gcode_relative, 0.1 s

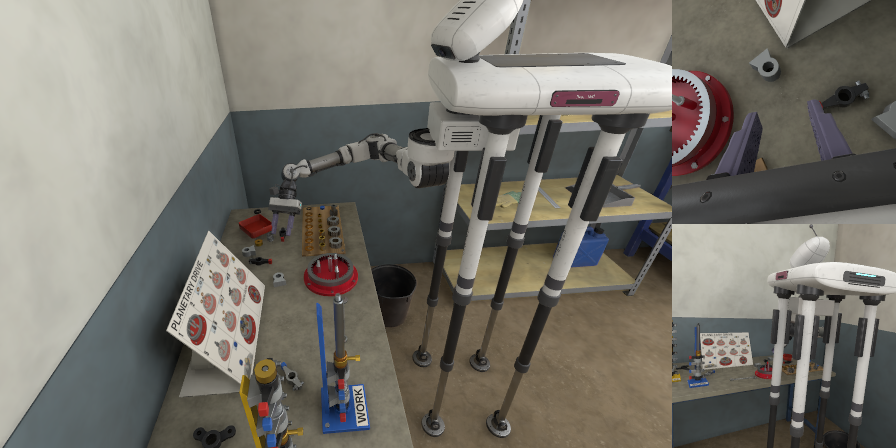R 735 -44 127, 11 66 -74, 99 -17 0, 46. Base. Camera 434 1014 845, 8 -84 -54, -100 -7 -3

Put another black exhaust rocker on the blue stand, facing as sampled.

G91 G1 X4.1 Y-22.0 Z-7.8 A0.1 B0.0 C0.7 S46.0
